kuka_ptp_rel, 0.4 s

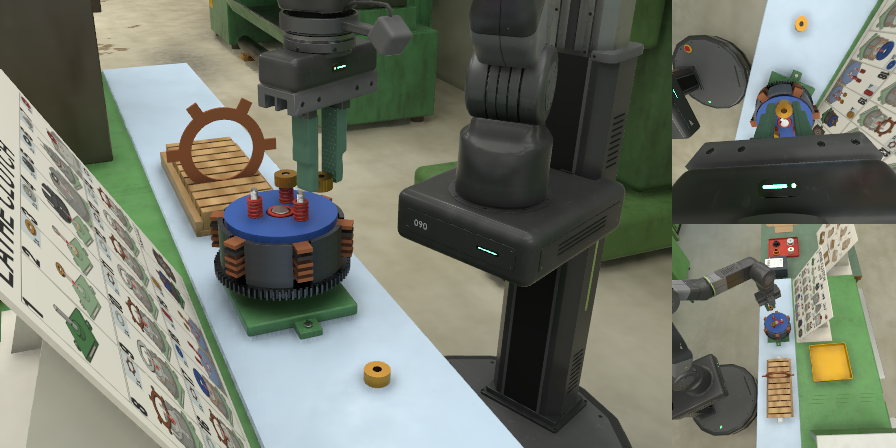R joints -20 31 74 0 75 -73, 569 113 166, 0 -1 -100, 100 5 0, 23. Torso joints 390. Base. Camera 1024 593 429, -64 -64 -43, -71 70 0

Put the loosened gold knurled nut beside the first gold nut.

PTP_REL {A1 -5.69, A2 5.55, A3 -1.75, A4 0.38, A5 -3.69, A6 43.72}
GRIP(15.5)
